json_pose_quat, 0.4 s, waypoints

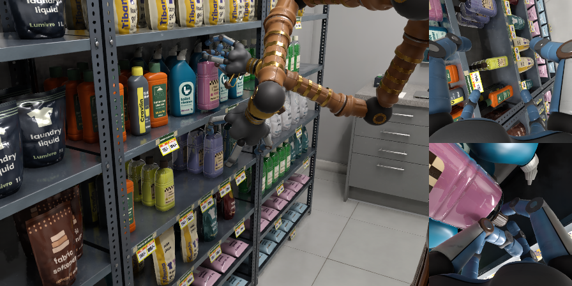R 840 -121 1384, 98 4 20, -20 -1 98, 0, tips 0 34 122, 20 -5 174, 0 32 179, -24 -5 176. L 560 178 1160, 58 -48 -65, -81 -45 -39, 140, tips 0 80 179, 80 0 179, 0 -80 179, -79 0 179. Camera -7 1270 1581, 48 -81 -33, -86 -51 0
{"right": {"position": [0.840, -0.121, 1.384], "rotation": [0.537, 0.437, 0.456, 0.559], "gripper": 0.000, "thumb": [0.000, 0.034, 0.122], "index": [0.020, -0.005, 0.174], "middle": [0.000, 0.032, 0.179], "ring": [-0.024, -0.005, 0.176]}, "left": {"position": [0.560, 0.178, 1.160], "rotation": [0.030, 0.742, -0.526, 0.415], "gripper": 0.140, "thumb": [0.000, 0.080, 0.179], "index": [0.080, 0.000, 0.179], "middle": [0.000, -0.080, 0.179], "ring": [-0.079, 0.000, 0.179]}}

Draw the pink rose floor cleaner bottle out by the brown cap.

{"right": {"position": [0.822, -0.120, 1.385], "rotation": [0.539, 0.436, 0.455, 0.560], "index": [0.006, 0.000, 0.165], "middle": [0.000, 0.033, 0.178], "ring": [-0.007, 0.000, 0.167]}, "left": {"position": [0.559, 0.179, 1.160], "gripper": 0.139, "thumb": [0.000, 0.079, 0.179], "ring": [-0.080, 0.000, 0.179]}}
